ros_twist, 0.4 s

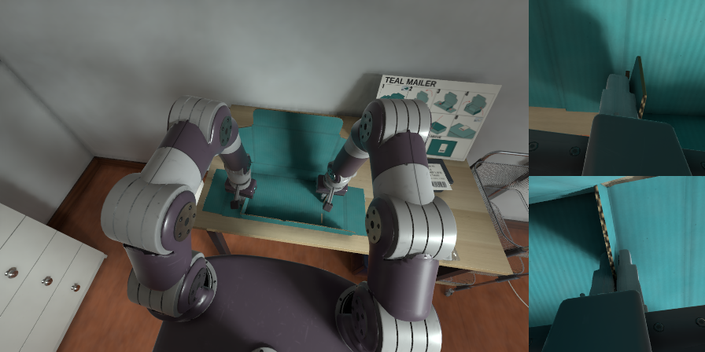R 460 -140 773, 18 0 -98, 2 -100 0, 7. L 388 154 775, -1 1 -100, -14 -99 -1, 0. Base. Camera 10 11 1531, 54 9 -83, 17 -99 0

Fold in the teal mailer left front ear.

right_twist: {linear: {x: 0.000, y: 0.000, z: 0.000}, angular: {x: 0.00, y: 0.00, z: 0.00}}
right_gripper: {position: 0.000}
left_twist: {linear: {x: -0.010, y: -0.081, z: 0.000}, angular: {x: 0.00, y: 0.00, z: 0.38}}
left_gripper: {position: 0.000}
cmd_vel: {linear: {x: 0.000, y: 0.000}, angular: {z: 0.000}}
